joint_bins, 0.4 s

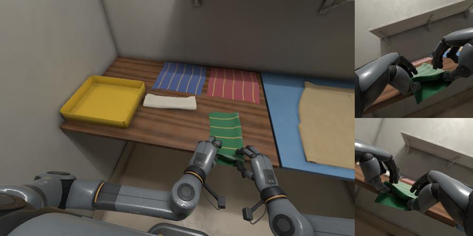R joints 50 82 -116 127 -69 -67 155, 410 -151 23, 60 37 -71, 77 0 64, 23, tips 17 27 123, 25 66 124, 6 66 124, -13 41 67. L joints 19 35 -81 115 -56 -66 111, 420 -68 27, 58 -38 -72, -79 -2 -62, 23, tips 17 -27 123, 25 -67 124, 6 -66 125, -13 -40 67. Torso joints 597. Base. Head 11 50. Camera 125 15 547, 62 13 -77, 20 -98 0

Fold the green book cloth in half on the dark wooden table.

129 129 128 129 130 131 127 88 128 124 128 128 132 128 128 132 128 128 128 128 127 128 128 128 129 128 128 86 128 131 128 128 125 128 128 125 128 128 128 128 128 128 128 128 128 128
